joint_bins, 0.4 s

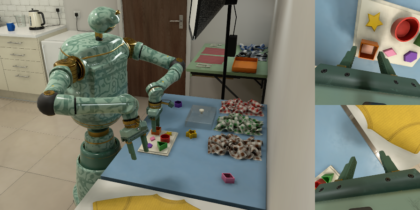R joints 94 60 -92 104 -133 90 -150, 534 -328 933, 25 -4 -97, -17 -98 -1, 61. L joints 81 21 -98 110 99 -99 137, 383 41 831, 1 0 -100, 25 -97 1, 55. Torso joints 301. Base. Camera 1144 -1174 1638, -47 77 -43, 86 52 -2

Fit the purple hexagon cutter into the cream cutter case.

128 128 128 128 128 128 128 141 143 152 130 156 143 123 128 128 128 128 128 128
